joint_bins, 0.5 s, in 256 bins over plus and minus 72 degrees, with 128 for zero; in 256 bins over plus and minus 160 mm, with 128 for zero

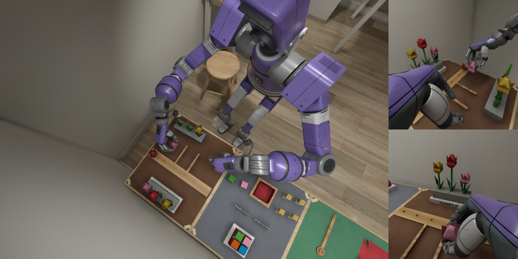R joints 60 28 -29 96 56 -68 26, 558 -62 113, -15 50 -86, 96 27 -1, 26, tips 15 24 125, 23 65 125, 6 65 125, -10 40 59. L joints 50 52 -23 123 71 -67 32, 446 124 167, -18 -47 -87, -93 36 0, 18, tips 15 -24 125, 15 -70 126, 7 -44 75, -10 -41 66. Torso joints 424. Base. Camera 601 190 998, -19 -26 -95, -74 67 -4

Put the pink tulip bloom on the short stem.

111 153 146 162 146 121 133 30 128 129 127 128 128 128 128 128 128 128 130 127 128 128 128 128 128 128 128 48 128 128 128 128 128 128 128 128 128 128 128 128 128 128 128 128
